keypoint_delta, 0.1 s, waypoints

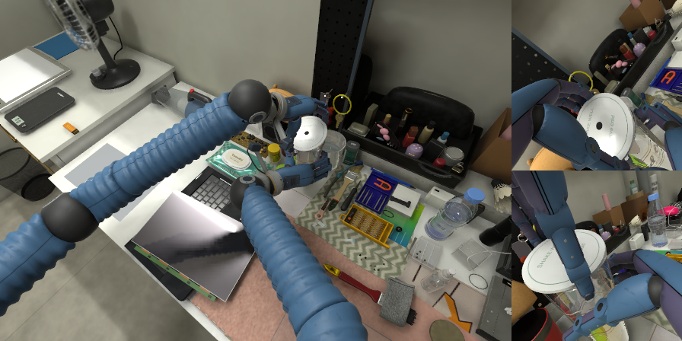R 89 605 500, 26 41 87, 96 -7 -26, 86, tips 16 -9 144, 23 92 142, 5 92 142, -11 88 138. L 89 531 500, 20 97 13, -80 24 -56, 90, tips 15 10 143, 23 -95 143, 6 -96 142, -10 -94 137. Camera 714, -7 80 60, 100 8 0

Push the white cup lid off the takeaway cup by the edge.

R499500501515500495486501502t497515503i500486499m500492498r500497500 L498493499516496510492500494t501492501i500502500m500500500r500500500
